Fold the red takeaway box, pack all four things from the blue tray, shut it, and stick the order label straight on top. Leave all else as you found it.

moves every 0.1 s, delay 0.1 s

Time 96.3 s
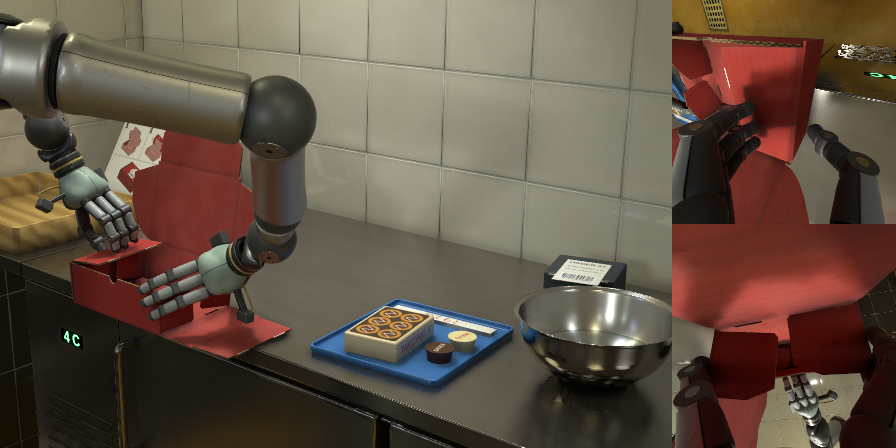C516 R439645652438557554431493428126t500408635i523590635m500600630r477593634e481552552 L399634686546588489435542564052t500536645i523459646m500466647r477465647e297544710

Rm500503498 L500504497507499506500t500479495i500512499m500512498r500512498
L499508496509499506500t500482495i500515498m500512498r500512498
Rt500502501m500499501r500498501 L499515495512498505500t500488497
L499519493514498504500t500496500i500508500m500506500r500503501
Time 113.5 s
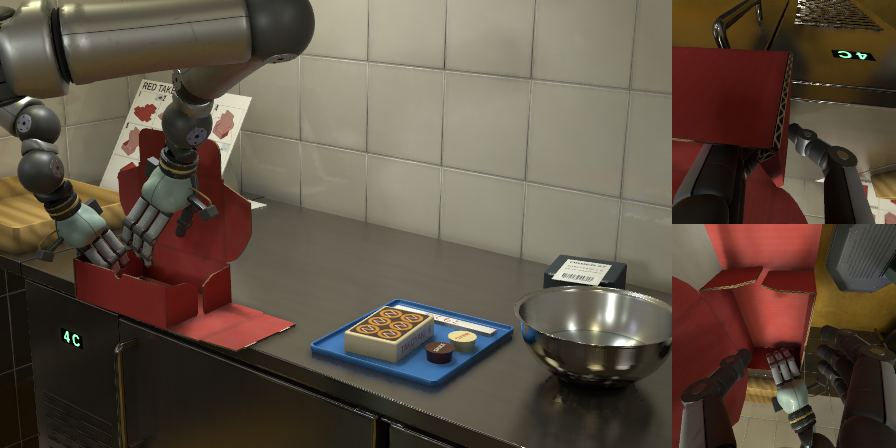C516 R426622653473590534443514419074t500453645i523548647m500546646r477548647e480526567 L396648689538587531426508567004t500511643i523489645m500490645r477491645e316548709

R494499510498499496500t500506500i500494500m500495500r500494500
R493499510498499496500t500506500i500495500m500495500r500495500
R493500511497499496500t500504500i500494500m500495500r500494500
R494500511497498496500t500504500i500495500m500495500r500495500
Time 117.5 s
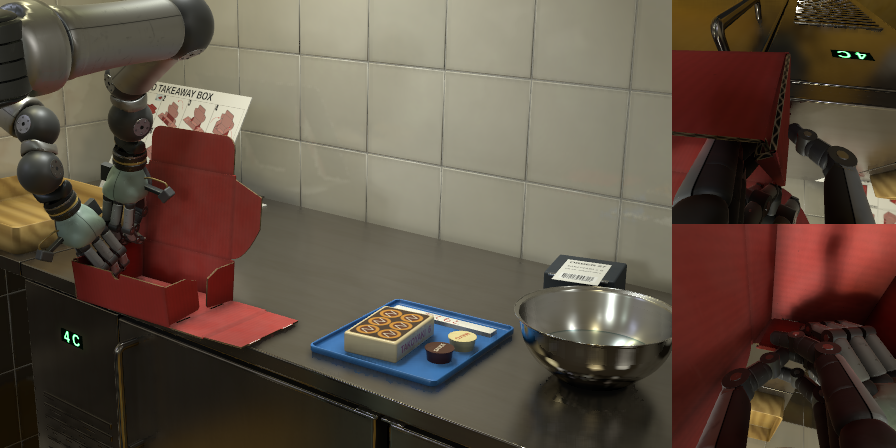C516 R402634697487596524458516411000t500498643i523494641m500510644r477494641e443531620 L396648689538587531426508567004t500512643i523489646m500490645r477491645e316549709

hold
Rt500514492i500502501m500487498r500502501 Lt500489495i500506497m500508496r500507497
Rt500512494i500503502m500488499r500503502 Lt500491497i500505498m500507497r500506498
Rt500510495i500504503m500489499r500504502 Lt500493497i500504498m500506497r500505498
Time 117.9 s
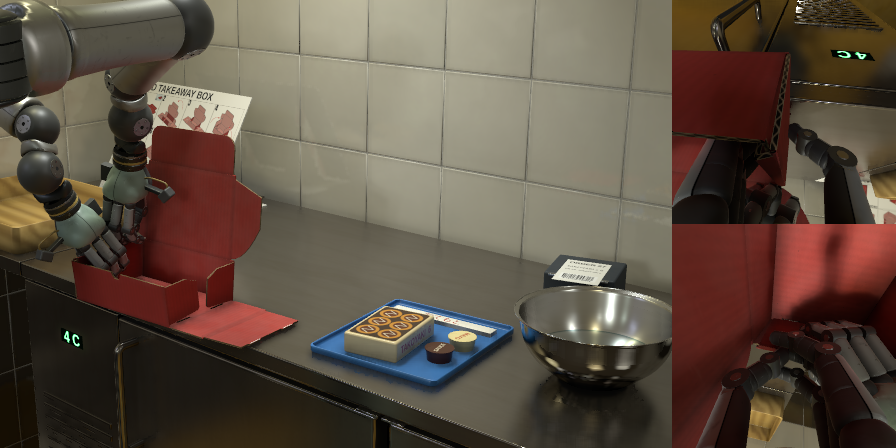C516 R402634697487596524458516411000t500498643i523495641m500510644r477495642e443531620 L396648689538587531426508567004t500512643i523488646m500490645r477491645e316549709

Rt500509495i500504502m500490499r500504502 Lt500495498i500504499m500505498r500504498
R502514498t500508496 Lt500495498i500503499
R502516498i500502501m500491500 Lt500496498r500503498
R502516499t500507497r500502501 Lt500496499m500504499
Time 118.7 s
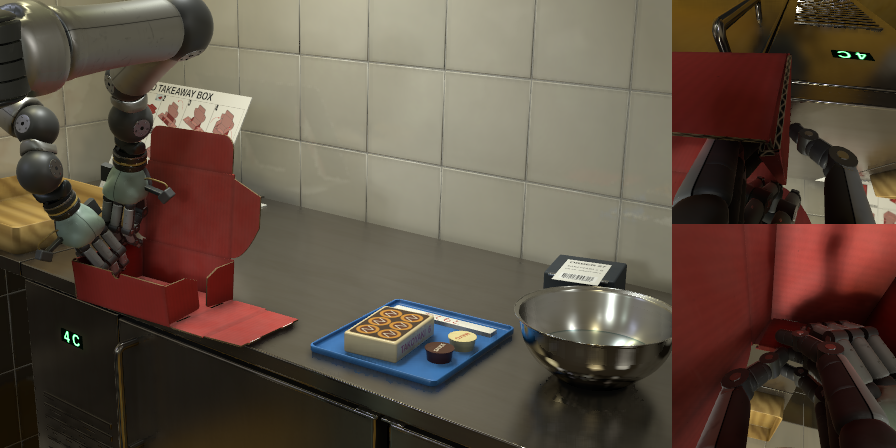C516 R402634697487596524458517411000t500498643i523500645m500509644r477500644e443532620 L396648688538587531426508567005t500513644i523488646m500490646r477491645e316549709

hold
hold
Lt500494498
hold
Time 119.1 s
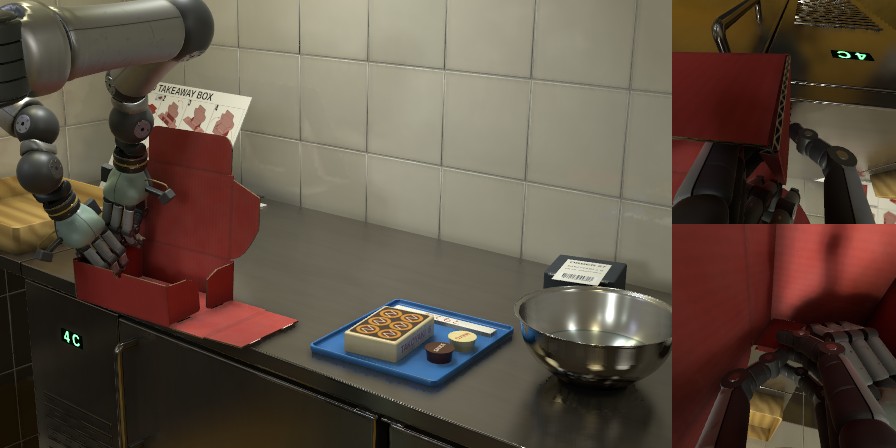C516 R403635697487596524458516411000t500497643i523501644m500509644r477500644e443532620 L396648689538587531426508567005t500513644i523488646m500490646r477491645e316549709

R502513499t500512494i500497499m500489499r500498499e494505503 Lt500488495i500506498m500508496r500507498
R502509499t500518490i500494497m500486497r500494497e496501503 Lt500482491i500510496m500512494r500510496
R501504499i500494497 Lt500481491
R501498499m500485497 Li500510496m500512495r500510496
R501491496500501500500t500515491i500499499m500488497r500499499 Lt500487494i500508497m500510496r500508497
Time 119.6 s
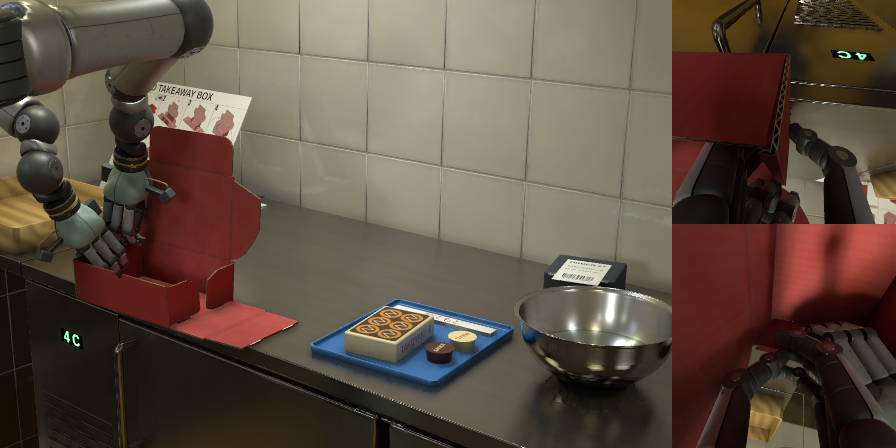C516 R403635697487596523458516411000t500498643i523496642m500510645r477496642e443531620 L396648689538587531426508567004t500512644i523489646m500490645r477491645e316549709

R502483492500503500500t500505496i500506502m500491497r500506502 Lt500490496i500506498m500508497r500506498
R505477487500504501500t500494501i500512504m500495498r500512504 Lt500495498i500503499m500504498r500503499
R508476482500505502500t500486503i500516505m500501500r500517505 Lt500499500i500501500m500501500r500501500
R510480480500506502500t500492502i500509503m500498499r500510503 Lt500500499i500499500m500499500r500500499
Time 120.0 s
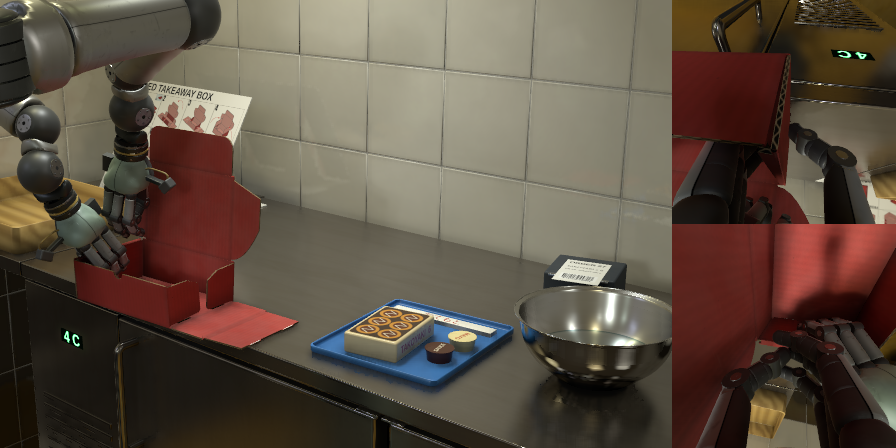C516 R404628695488596523455515412000t500498643i523499643m500511647r477499643e447526618 L396648689538587531426509567004t500512644i523489646m500490646r477491646e316548709

R513485479500506501500t500492501i500508502m500502500r500508502 Lt500500499r500499500
R515490478500505501500i500503501m500501500 Lt500499499m500500499r500500499
R518492477500506501500t500494500i500506500m500505500r500506500 Lt500499500
R521494476500506500500t500497500i500503500m500502500r500503500 Lt500503500i500496500m500497500r500497500
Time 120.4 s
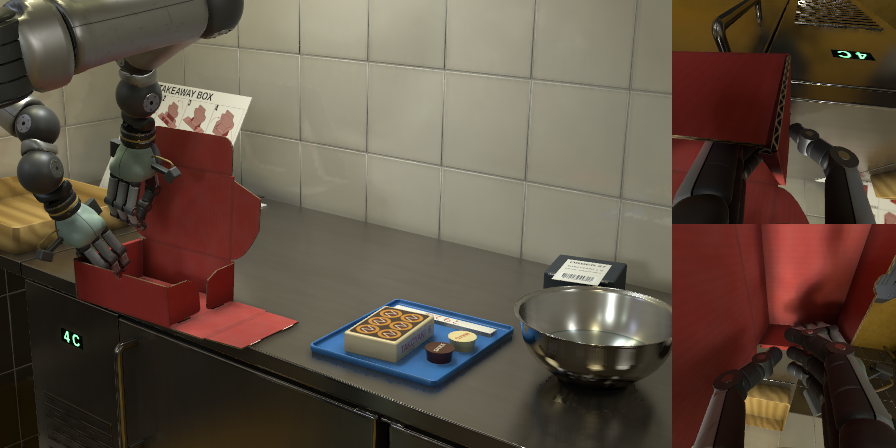C516 R410622686488596525447515416005t500488645i523510646m500511646r477511646e456522609 L396648689538587531426509567007t500514644i523487646m500489646r477490646e316548709

R523495474500506500500t500494500i500506500m500505500r500505500e520495476 Lt500508500i500491500m500491500r500490500
R519497478501505501500t500492500i500508500m500507500r500507500e516495479 Lt500512500i500491500m500488500r500487500
R509499489m500507500r500507500e507498490 Lt500508501m500492501r500491501
Re501501499 L500500499
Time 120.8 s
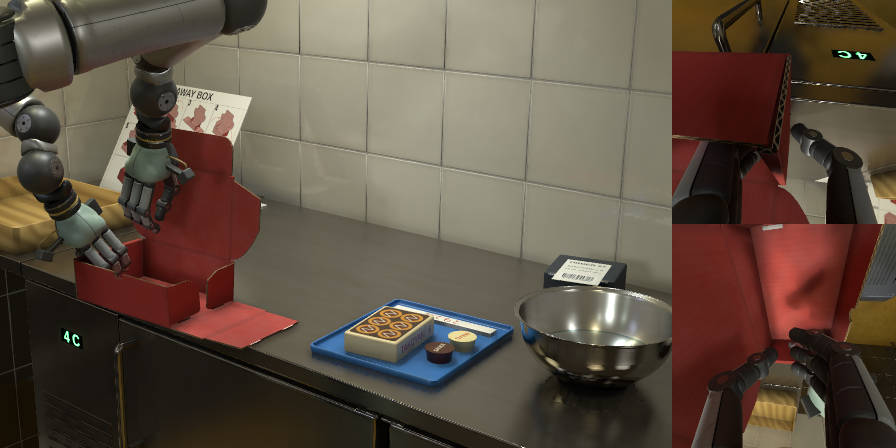C516 R419619676489596527440515422015t500482645i523516646m500516646r477516646e464520599 L396648689538587531426509567019t500519644i523481646m500482646r477483646e316548709

Rm500503500 Lt500501501
hold
hold
hold
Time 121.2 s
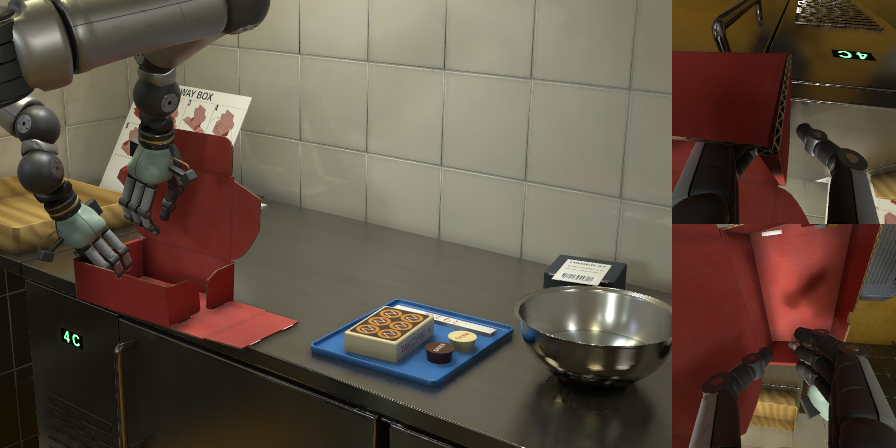C516 R420620676489596527439515422025t500478645i523521646m500521646r477521646e465520599 L396648689538587531426509567028t500524645i523478646m500478647r477478646e316548709

R501500498 L501500498
R501500498
hold
L500499499
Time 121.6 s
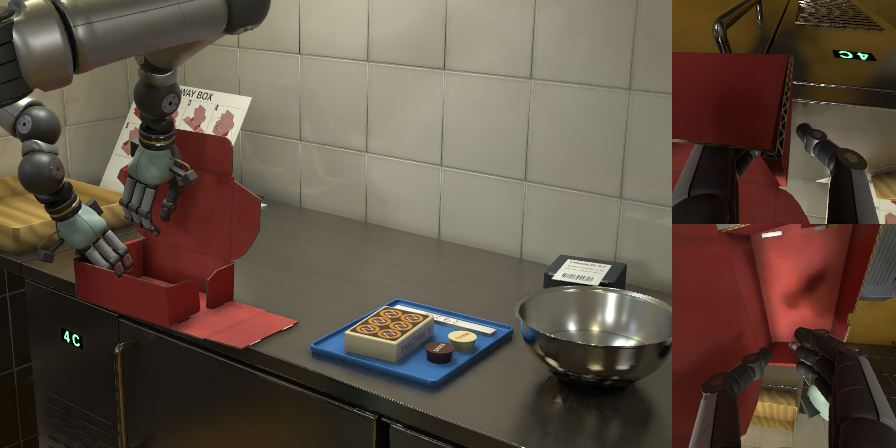C516 R420620676489596527439515422026t500478645i523521646m500521646r477521646e465520598 L397649688538587531426509567028t500524645i523478646m500478647r477478647e316549709

hold
R502498496500501499500t500498500i500502500m500502500r500502500 L499496498
R511496483500503498500t500497500i500503500m500503500r500503500 L496479494498498503500
R521493469501504496500t500498500i500502500m500502500r500502500 L493461491496496506500t500502500i500498500m500498500r500498500e513475501
R526494461501505495500t500495500i500505500m500504500r500505500 L496457491494497509500t500503500r500497500e517468499
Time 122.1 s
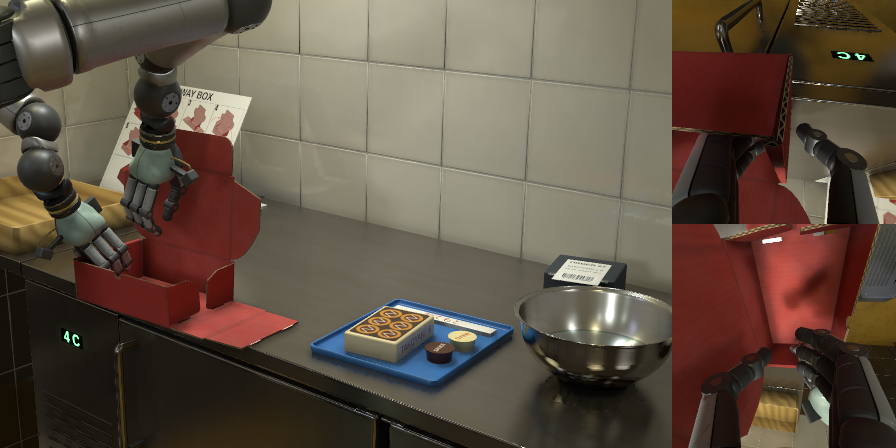C516 R422619673491596527438516423028t500476645i523522646m500522647r477522646e466519596 L396645688537588530426508566028t500524645i523478646m500478647r477478647e317547709

R527496459501506495500t500498500i500502500m500502500r500502500 L501463493493499511500t500502500r500498500
R526498460501506496500t500495500i500505500m500505500r500505500 L505474495493499510500t500504500i500496500m500496500r500496500
R525500460502506495500t500498500i500501500m500502500r500501500 L507485496494499509500t500501500i500499500m500499500r500499500
R526503458503506494500t500495500i500504500m500504500r500504500 L511493496494500508500t500504500i500496500m500496500r500496500e524486494
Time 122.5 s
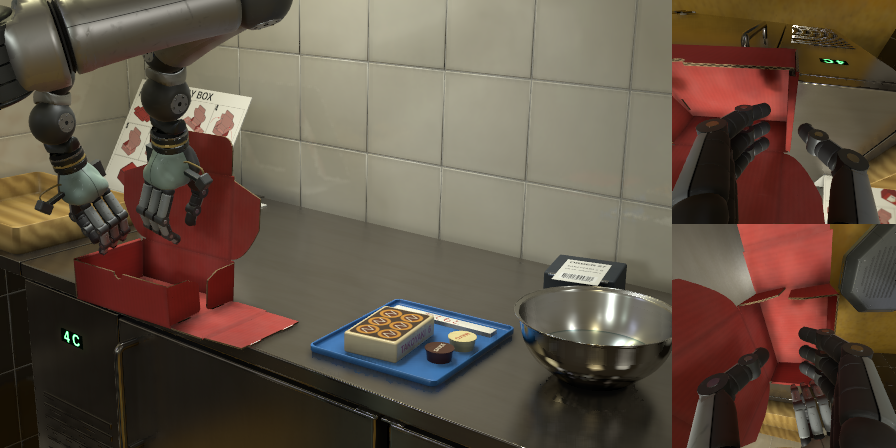C516 R434617657500596529433521429035t500473645i523526646m500526647r477526647e474517581 L396630685524595522423505564032t500526645i523476646m500476647r477475647e323535709

R526506455503506494500t500498500i500501500m500501500r500501500e513503458 L514498495495500506500t500501500i500499500m500499500r500499500e526485493
R526510453504506494500t500495500i500505500m500504500r500505500e512507455 L517499495496500505500t500505500i500496500m500496500r500496500e525491491
R525513454504506494500t500498500i500502500m500501500r500502500e510512453 L518500494496500505500t500501500i500499500m500499500r500499500
R523517455504506494500t500495500i500505500m500505500r500505500e508521451 L518501495496499505500t500504500i500496500m500496500r500496500
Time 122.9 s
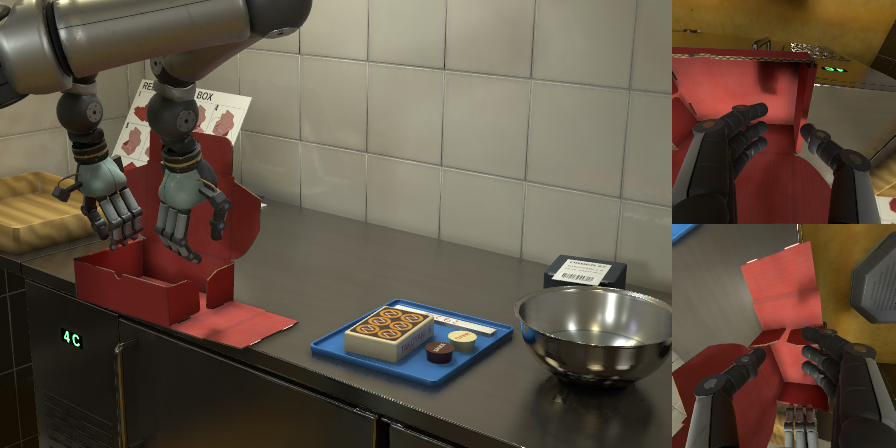C516 R446620638511594534429531437041t500470645i523529646m500529647r477529647e480518562 L402629683514598514423502564038t500529645i523473646m500473647r477473647e333530706

R520519460504506493500t500499500i500501500m500502500r500501500e505531451 L517503497496499505500t500501500i500499500m500499500r500499500
R515525464505506493500t500496500i500504500m500505500r500504500e503535455 L516514498496500505500t500504500i500496500m500496500r500496500
R511530469505505493500t500496500i500504500m500504500r500504500e498537457 L514527499495500505500t500501500i500499500m500499500r500499500
R508537475505505493500e495537463 L510537500495500504500t500504500i500496500m500496500r500496500
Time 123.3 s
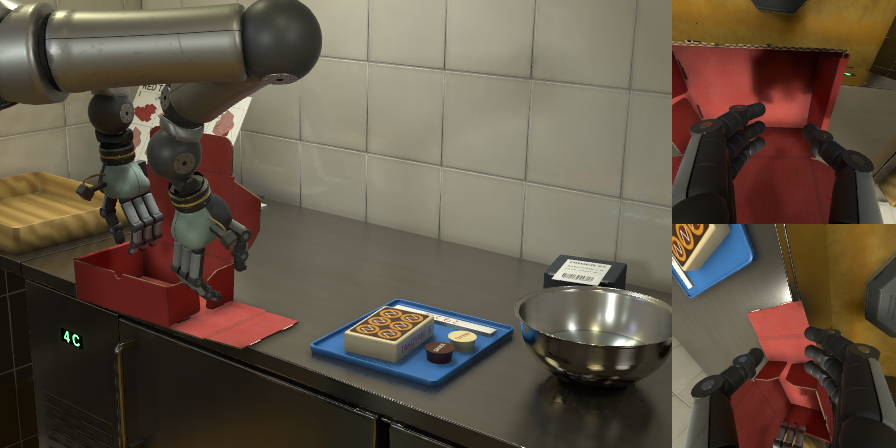C516 R456629620523589538427542446048t500467645i523532646m500532647r477532647e483530541 L409632681506599508422500563043t500531645i523470646m500470647r477470647e343532702

R506542479505505493500e492536467 L507543501495500503500t500507500i500493500m500493500r500494500
R503529485503504495500e493525477 L503538501496500502500t500510500i500490500m500490500r500490500
R501510493e497510489 L500528500
R498501500501500499500e500502499 L498518500500500500500
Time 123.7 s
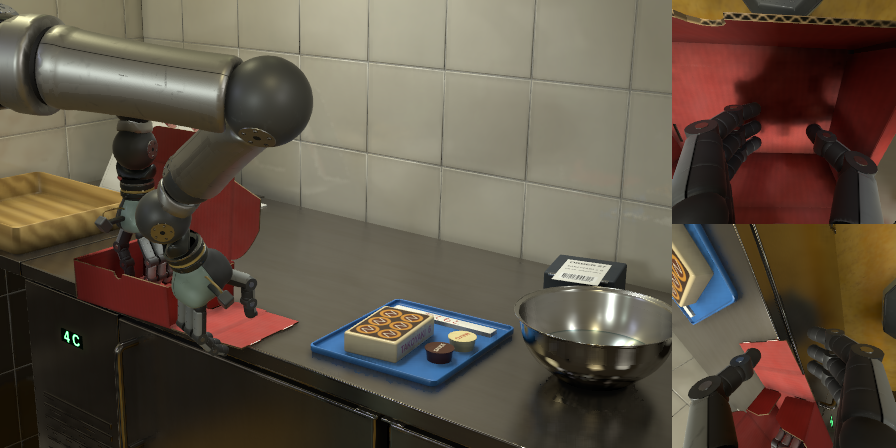C516 R460644611534585541428551454054t500463645i523535646m500535647r477535647e480544527 L413649681500600501422500563055t500537645i523464646m500464647r477464647e350542698

R498499501 L498510500
L497510500i500497501
L497510500t500503500m500497501
Lr500497501
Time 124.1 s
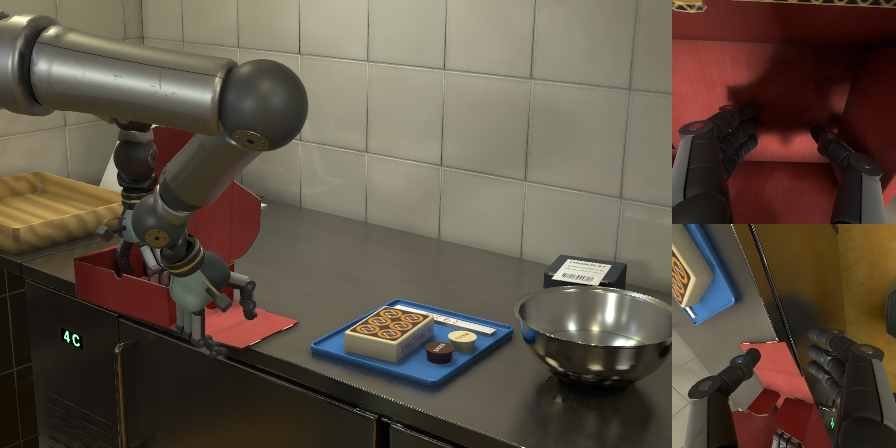C516 R459644610535584542428552454054t500463645i523535646m500535647r477535647e480544526 L414651681501600500422501563062t500541645i523461646m500461646r477461646e350544698

Lt500503500i500496502m500496501r500496501
Lt500504500
Li500495502m500495501r500495501
R499499501 Li500494501
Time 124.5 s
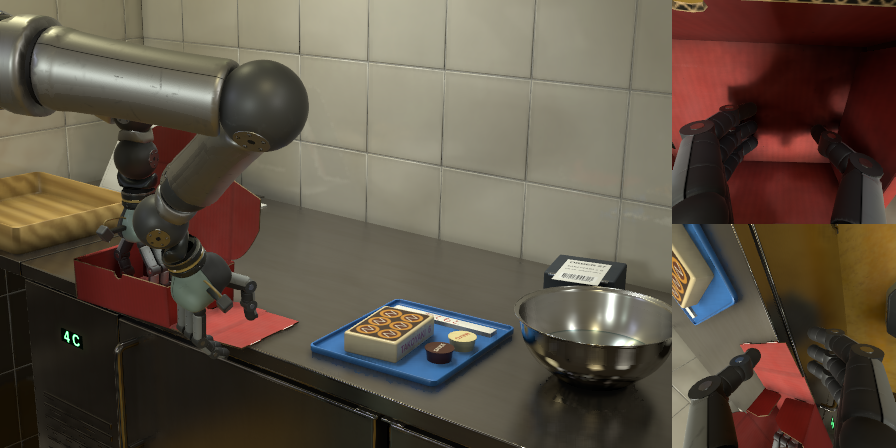C516 R459644611535584542428552454054t500463645i523535646m500535647r477535647e480545526 L414651681502600499422502563062t500541645i523461646m500461646r477461646e350545698

R499499503 Lm500494501r500494500
Lt500505500i500493501m500493501
R499499501 Lr500493500
Li500492502r500494501
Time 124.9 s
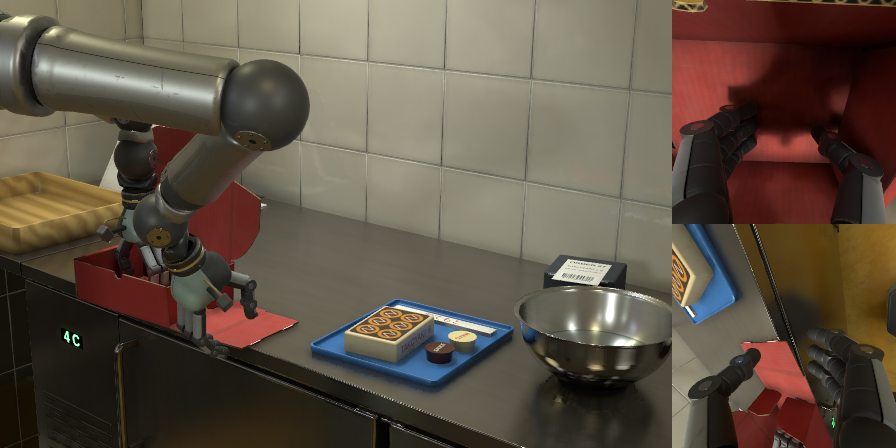C516 R459644611535584542428552454054t500463645i523535646m500535647r477535647e480545527 L414651681501600499422502563062t500541645i523461646m500461646r477459646e350545698

Lt500505500m500492501
R496501503 Lt500506500i500491502
R485504512501500499500 Lm500491501r500498500
R475507521503500498500 Li500490501m500491501
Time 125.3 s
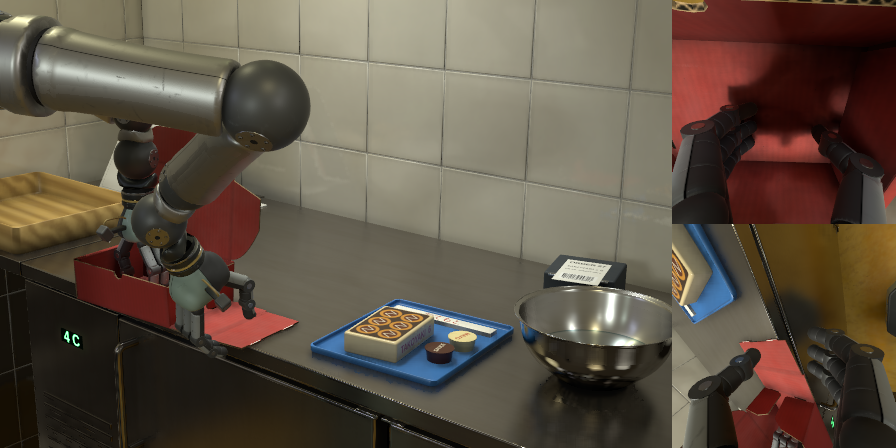C516 R458644612535584542428553455054t500463645i523535646m500535647r477535647e480545528 L414651681502600499422502563063t500542645i523462646m500461646r477457647e350545698

R474509523503500498500 Li500489502r500498501
R478510521503500498500 Lm500491501
R487513516502500498500e499511529 Li500488502r500499501
R494515511502500498500 Lm500491501
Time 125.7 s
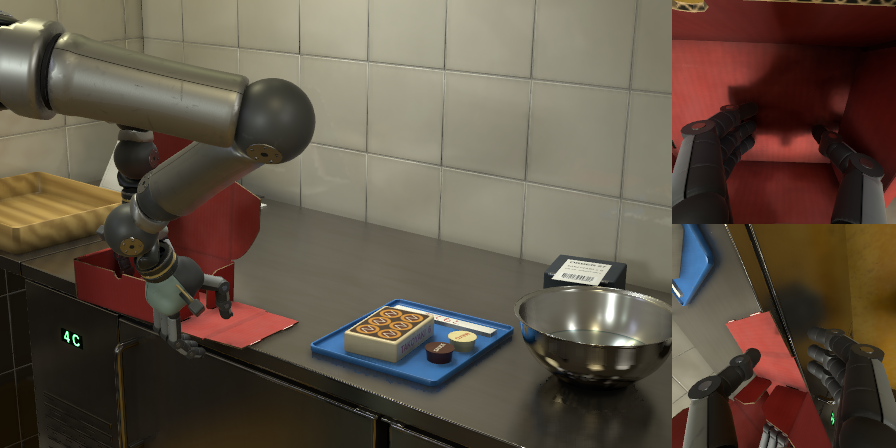C516 R448649621537581546430557457054t500463645i523535646m500535647r477535647e481552543 L414651681502600499422502563065t500542645i523462646m500459647r477457647e350545698

R498514509502500498500 Lt500506500i500487501r500499500
R500513508e499506511 Li500486501r500499500
R502508509e498508503 Lr500500501
R505502509e499507495 Li500485501r500501500
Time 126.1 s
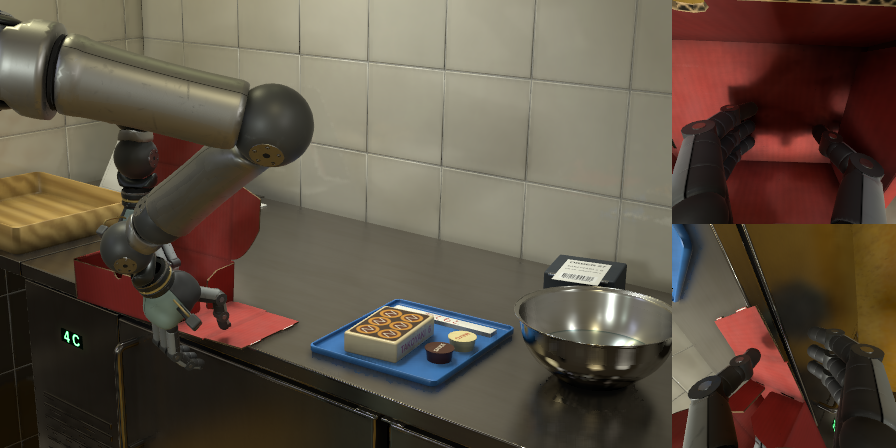C516 R448655625539579547431559458054t500463645i523535646m500535647r477535647e481555551 L414651681502600499422502563066t500543645i523462647m500459647r477457647e350544698

R507499510e500504496
R509499511e500502500 Li500484501
R510500513e501500503
R510500512e500500503 Lr500502500
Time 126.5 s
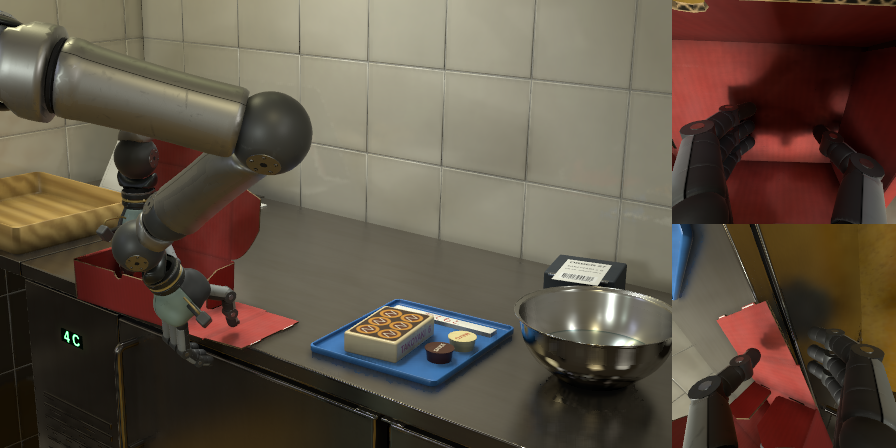C516 R451655630539579547431559458054t500463645i523535646m500535647r477535647e480557551 L414651681502600499423502563067t500543645i523460647m500458647r477457647e350545698

R506499507 Li500484500m500493500
R502497502 Lt500504500m500494500
R501490500
R501484499 Lr500503500
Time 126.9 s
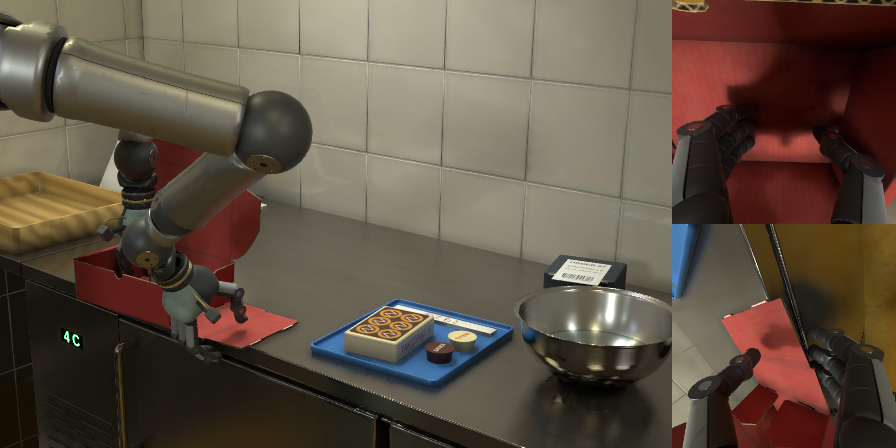C516 R453654632539579547431559458054t500463645i523535646m500535647r477535647e480557551 L414651681502600499423502563068t500544645i523456646m500458646r477458647e350544698

R503484498 Lt500498500i500500501m500500501r500502500
R507486497 Lt500494500i500506500m500503500r500504500
R517489493500500501500 Lt500489499i500509500m500506500r500506500
R526492488500499503500r500496500 Li500509500
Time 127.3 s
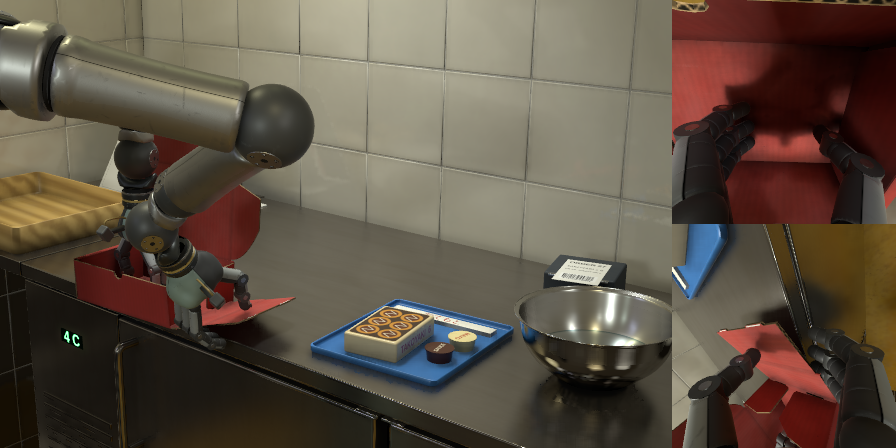C516 R456648631539579547431559458054t500463645i523535646m500535647r477539647e481554547 L414651681502600499422502563068t500544645i523454646m500458646r477458646e350544698

R533492483502498504500
R532490483503498506500t500501500i500499500m500499500r500499500 Lt500492499i500509500
R519487491505500510500t500500501i500499500m500499500r500496499 Lt500497500i500507500m500503500r500503500
R505484500505503514500t500501500i500499500r500499500 Lt500500501i500505500m500501500r500502500
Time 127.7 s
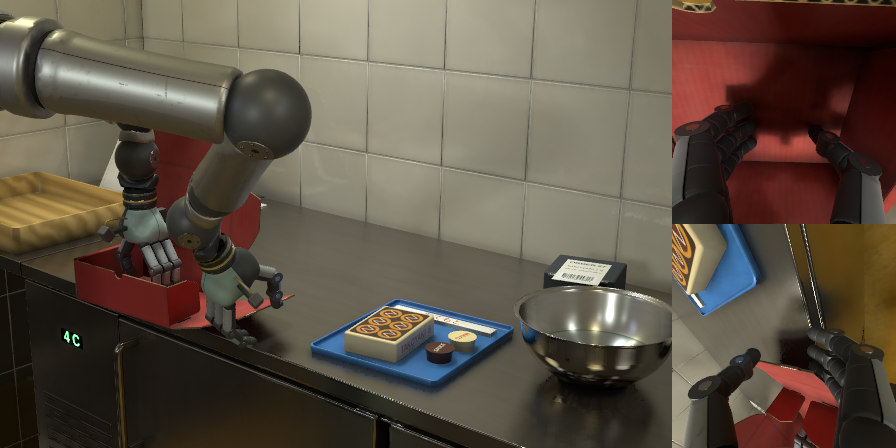C516 R469644624532580550427555458054t500463645i523535646m500535647r477538647e480547529 L415651680502600500422502563059t500537644i523457646m500461646r477460646e350545698

R498483506505506516500t500504500i500498500m500498500r500497500 L494510503501500502500t500502501i500504501r500501501
R496484508504507516500t500501500i500499500m500499500r500499500 Lm500500501r500500501
R496487509504507517500t500504500i500498500m500498500r500497500 L494510502t500503501
R496490509503507517500t500499500i500499500m500499500 Lt500504501i500504501m500500501
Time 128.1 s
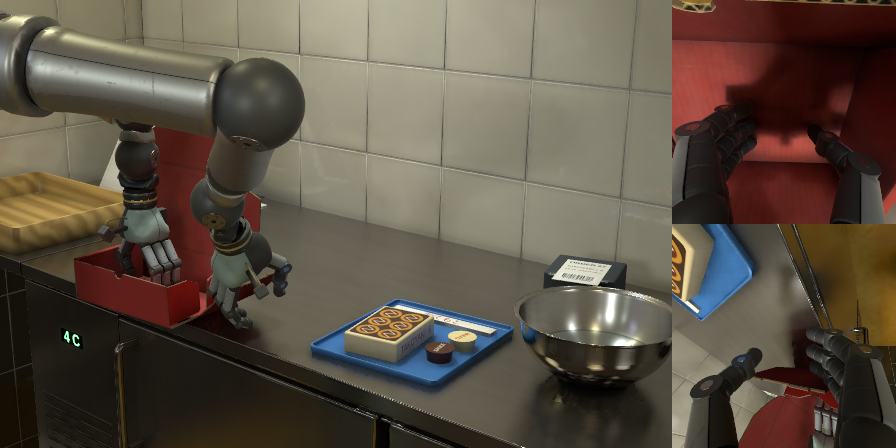C516 R469638626517582555414539468051t500465645i523534646m500534647r477538647e479543522 L415651680502600499422502563059t500537644i523456646m500460646r477460646e351545698

R495493509502508517500t500501500r500499500e502493504
R495494509501508517500t500499500r500495500e502495506 Li500503500
R494494510501507517500r500495500 Lt500505500m500499500r500499500
R493495510500508517500t500499500i500501500m500501500
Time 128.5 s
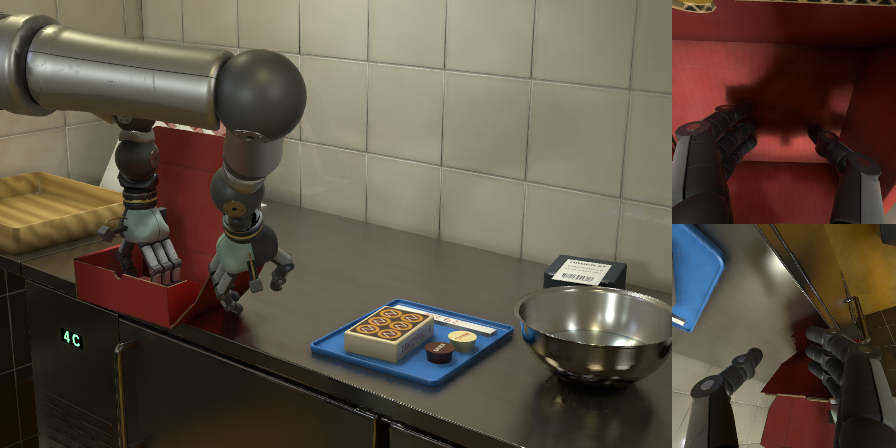C516 R467635630502583556404516479050t500466645i523533647m500533647r477535647e479541522 L415651680502600499422502563059t500537644i523456646m500460646r477460647e350545698

R493495511499509517500r500497500
R492495513499509516500t500499500r500499500 Lt500505501
R491495514499509516500 Li500503501
R491495513498509516500t500498500i500501500m500501500r500502499
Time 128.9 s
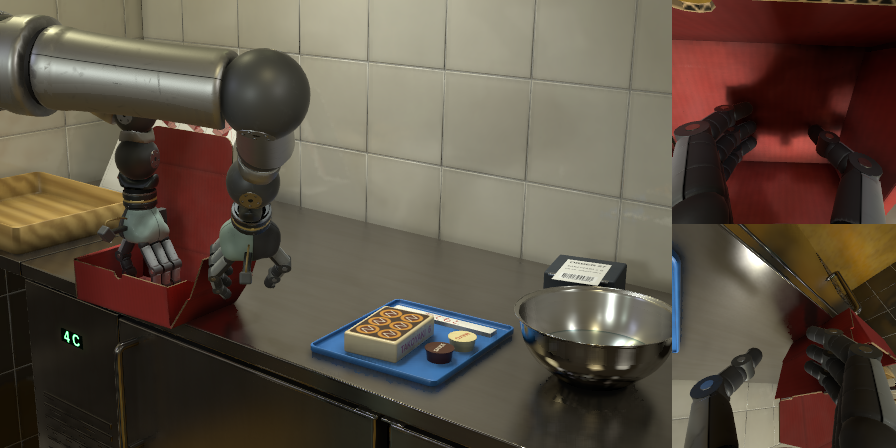C516 R464633634488582556401491492051t500465645i523534646m500534647r477532647e480541525 L415651680502600499422502563059t500537644i523456646m500460646r477460646e350545698

R491496514497509515500r500503499
R490496515496509514500i500501500m500501500
R489496515496510514500t500498500i500502500m500502500r500505500
R488496515495511514500r500505500
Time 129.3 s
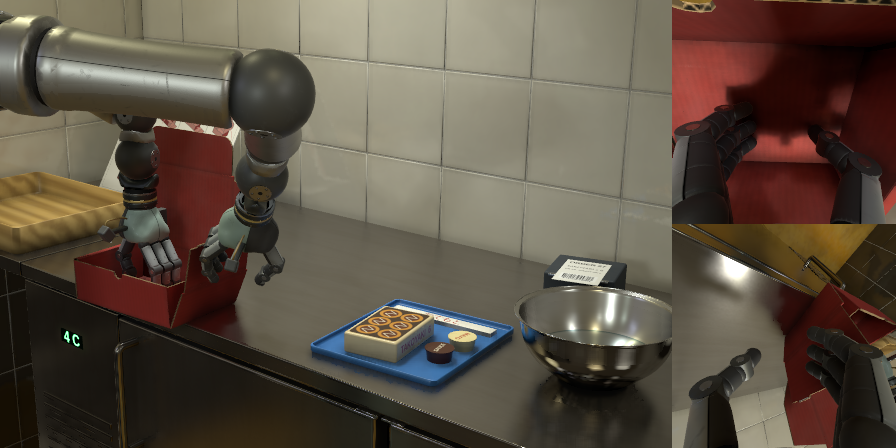C516 R459631640477581555405469507053t500464645i523535646m500535647r477533646e481542531 L415651680502600499422502563059t500537644i523456646m500460646r477460646e350545698

R487498516495511514500t500497500i500503500m500503500r500506500
R485499517495511513500t500498500i500502500m500502500r500505501
R483501517495511513500t500497500i500503500m500503500r500506501e502502521
R481502517494511512500i500502500m500502500e501504520
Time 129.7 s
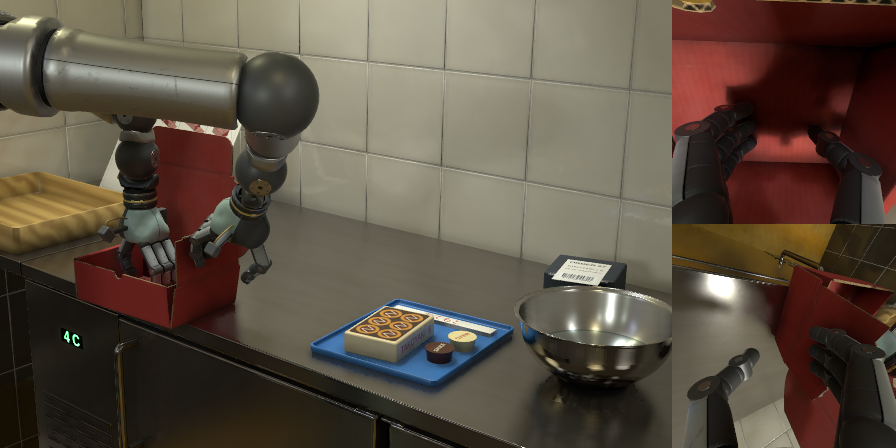C516 R453630647470579553416451525057t500462645i523537646m500537647r477538646e482544538 L415651680501600499422502563059t500537644i523456646m500460646r477460646e350545698

R482501517492510510500t500496500i500503500m500503500r500505500e501503525
R482502517490509507500t500498500i500502500m500502500e500503528
R483505516491505504500r500501500e499503532
R485508514492502501500i500506501r500498500
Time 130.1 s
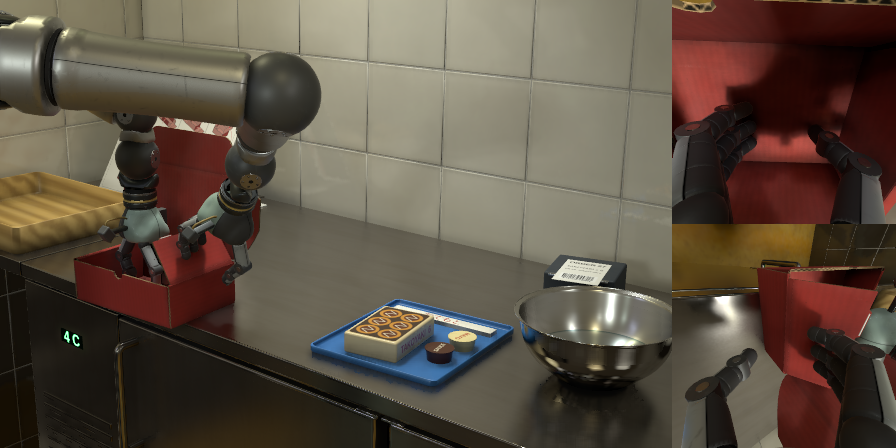C516 R446631653466581548429445543062t500459645i523534646m500539647r477543647e482545548 L415651680501600499422502563059t500537644i523456646m500460646r477460646e351545698

R490507508i500508501r500497500
R496502503498500499500r500497500
Ri500507501
hold
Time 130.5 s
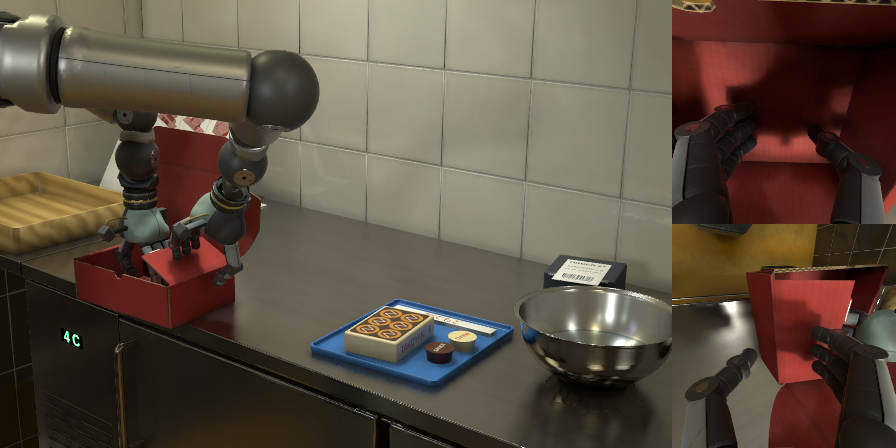C516 R443633656465583543429447546063t500459645i523539646m500540647r477540647e482545556 L415651680501600499422502563059t500537644i523456646m500460646r477460646e351544698

Ri500504501
R498501502t500502500i500499501m500498500r500498500
R497501502498501497500i500499500m500499500r500499500
R496501503496501494500t500508500i500496500m500496500r500496500
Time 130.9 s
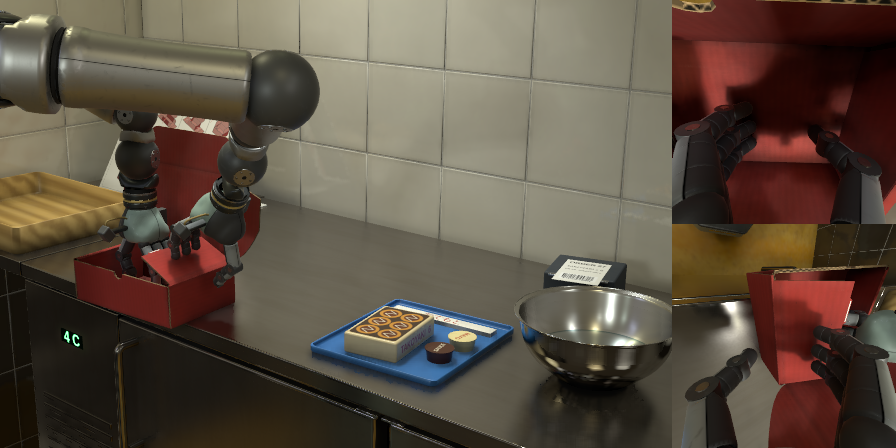C516 R443633656466584543429447547062t500459645i523541647m500539647r477539647e482545556 L415651680501600499422502563059t500537644i523456646m500460646r477460646e351544698

R496501503495501493500t500516497i500491499m500492499r500492499
R496502503495501494500t500516497i500491499m500491499r500491499
R497502502495501494500t500521494i500486498m500487498r500487498
R497503502495500493500t500516496i500486498m500489498r500489498
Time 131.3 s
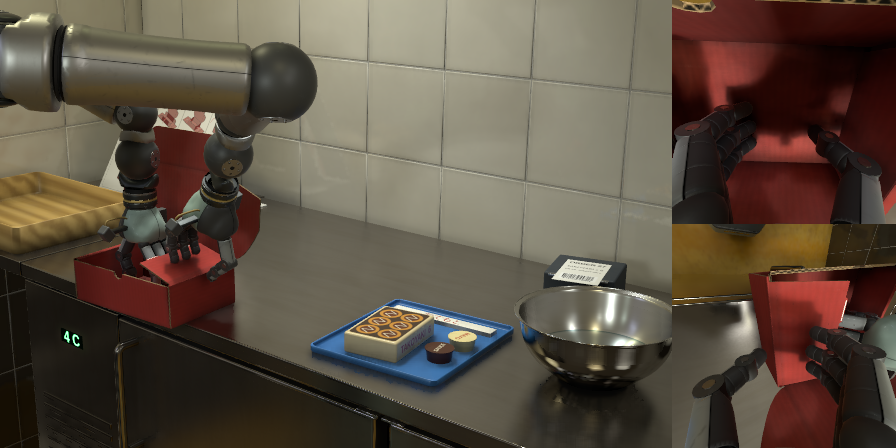C516 R442634657474589537425457551041t500473643i523536646m500532646r477532646e481543562 L414651680501600499422502563059t500537644i523456646m500460646r477460646e351544698

R497504503495500492500i500487499m500490499r500490499
R496506503494501491500t500504501
R496510503492502488500t500487505i500499502m500504502r500503502
R495515503492502485500t500484506i500499502m500504502r500504502
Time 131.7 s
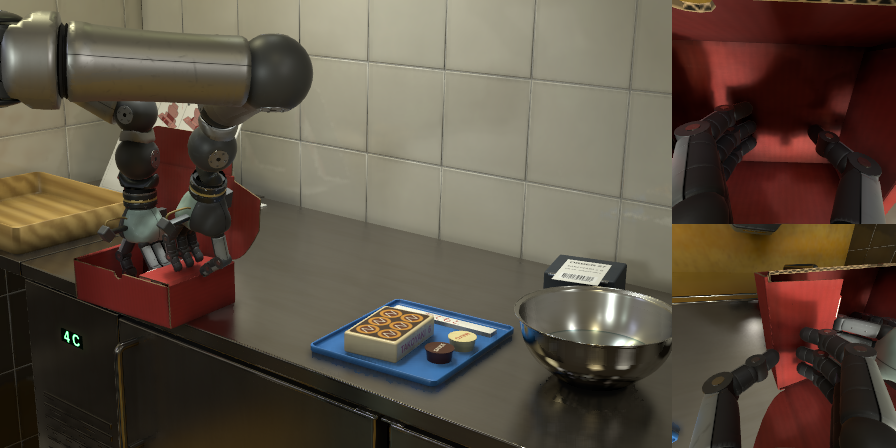C516 R441635657485594530422470554017t500486640i523526645m500521645r477521645e480542570 L414651680501600499422502563059t500537644i523456646m500460646r477460646e351544698

R495521503496502484500t500480507i500499502e487501535
R496521502500502486500t500485505
R499512500501501491500t500497501i500497501
Rt500502499i500496500
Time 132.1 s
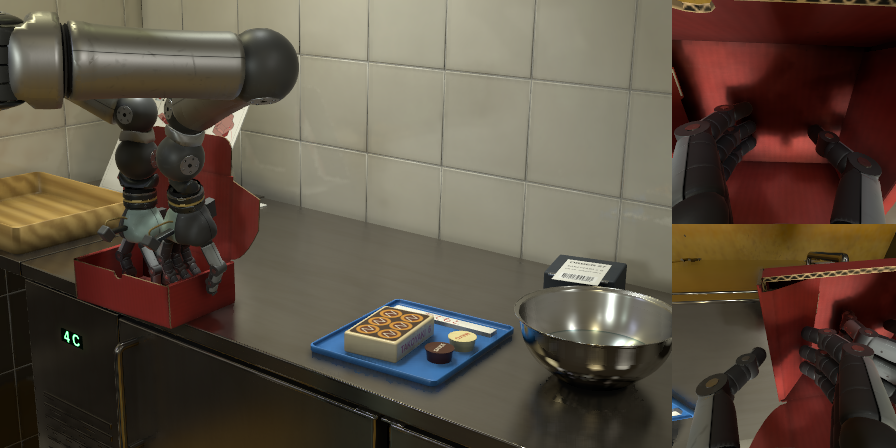C516 R440642658506596526419489558039t500468646i523528647m500525646r477525647e475541583 L414651680501600499422502563059t500537644i523456646m500460646r477460646e351545698

R500501499t500504499
hold
R499502500500500498500t500503499i500496499m500499500r500499500
R499508499503501492500t500503499
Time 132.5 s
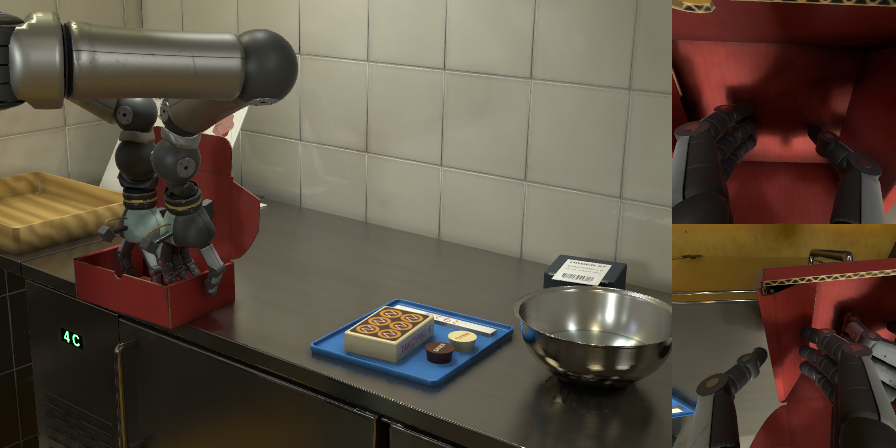C516 R440643658507596526419490558036t500471645i523527648m500525646r477525647e474542584 L414651680501600499422502563059t500537644i523456646m500460646r477460646e351545698

R499512498505501487500t500506498i500494498m500497499r500497499
R499512498505501487500i500495499
R499510498505501488500t500505499m500498500
R500507497505501490500i500496499m500498500r500498500
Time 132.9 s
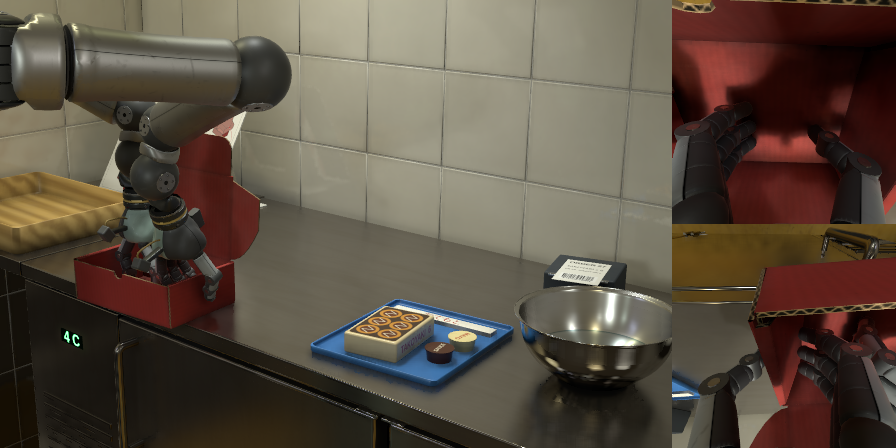C516 R440647657523592532419499559029t500476644i523524646m500523646r477523646e472544588 L414651680501600499422502563059t500537644i523456646m500460646r477460646e351545698

R500505497505500493500t500503499i500496499m500498500r500498500
R502503497505499497500t500504499i500495499m500497500r500497500
R504503496506499501500t500504499i500494499
R504503496506498504500t500504499i500493499m500497499r500497499
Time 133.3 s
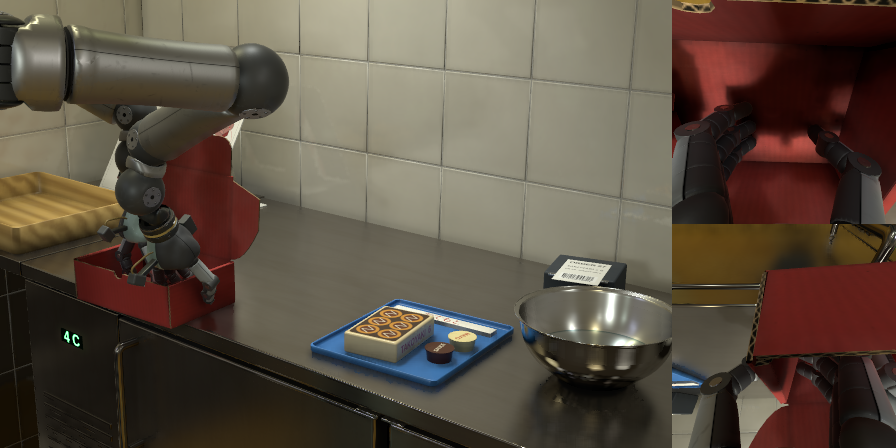C516 R440648657529587540419500559024t500480643i523525646m500522646r477521646e471547589 L414651680502600499422502563059t500537644i523456646m500460646r477460646e351545698

R505502496506497506500t500504499i500492499m500496499r500497500
R505502496506497507500t500505499i500490499m500495499r500497500
R504502497506497508500t500505499m500494499r500497500e511497470
R504501497506497508500t500505499i500489498r500496499e510499469
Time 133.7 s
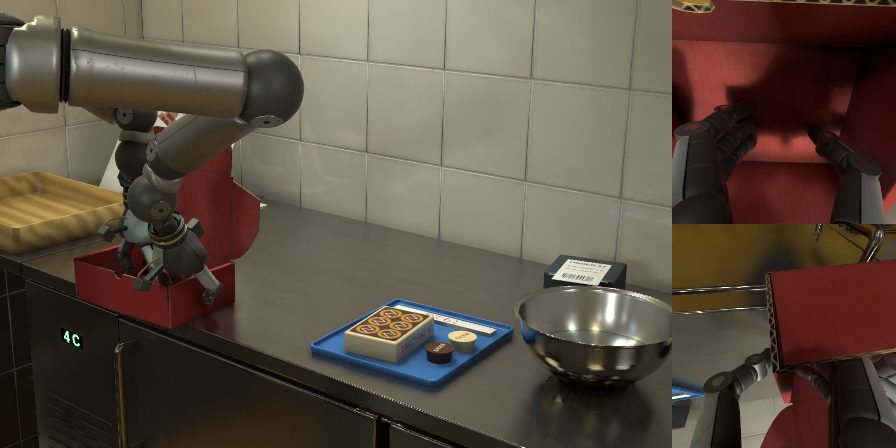C516 R441648656520585549418487556020t500484642i523525647m500522646r477519646e477548577 L414651680501600499422502563059t500537644i523456646m500460646r477459646e351545698

R504501497506496508500m500493498e508502469
R504501497507496508500t500504498i500488497m500492497r500494498e507503469
R504500497507497508500t500505498m500491497
R503499497506497509500i500488496r500493497
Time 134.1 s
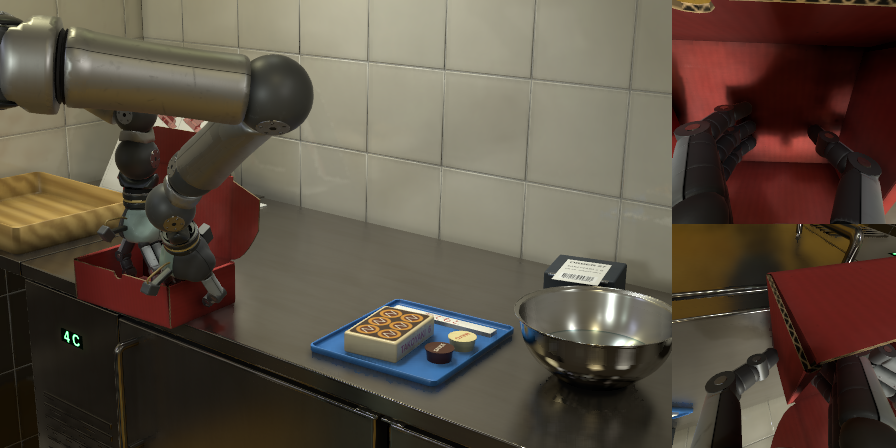C516 R441648656507582557418472550018t500486642i523524647m500522647r477520646e480548566 L414651680501600499422502563059t500537644i523456646m500460646r477459646e351545698

R503499497506497508500t500505498i500488496m500491497r500492497
R503499498504498504500t500506498m500490497r500491497
Rt500507498
Rt500507497i500488496r500490497
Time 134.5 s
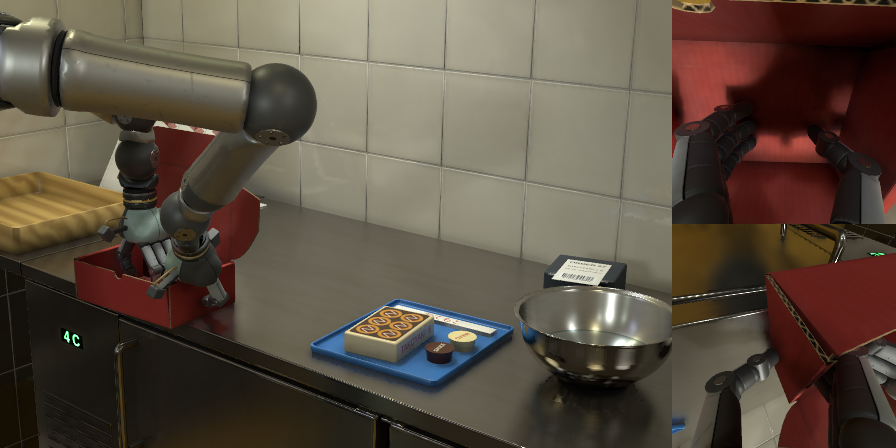C516 R441648656499578563420462546017t500486641i523523647m500521647r477520646e481549558 L414651680501600499422502563059t500537644i523456646m500460646r477460646e351545698

Rt500508497i500487496m500489497
Rt500509496m500489496r500489496
Ri500486495m500488496
R502499498499500500500t500510496r500488496
R500499499495501498500t500511496
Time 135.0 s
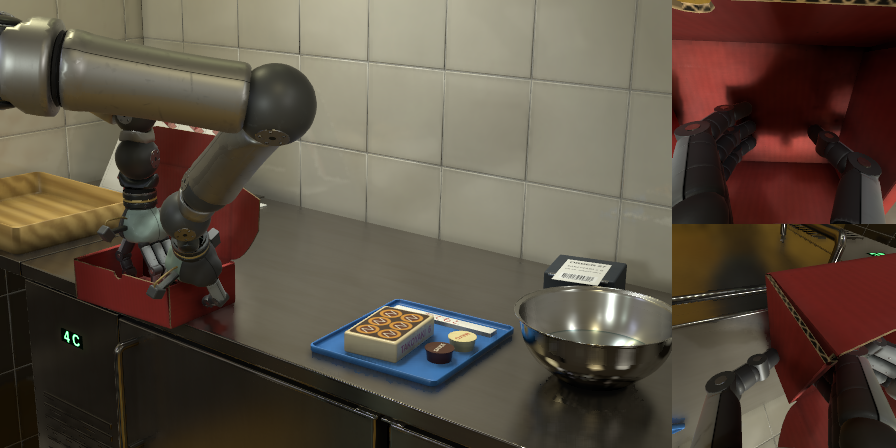C516 R441648655499578563420462546017t500486641i523522647m500521647r477520646e481549557 L414651680501600499423502563059t500537644i523456646m500460646r477459646e351545698

R499499501491502495500m500488496
R498499502490502494500
R498499502489502493500t500509496i500488496m500491497r500492497
R497500503488502493500t500505498i500491497m500494498r500496498
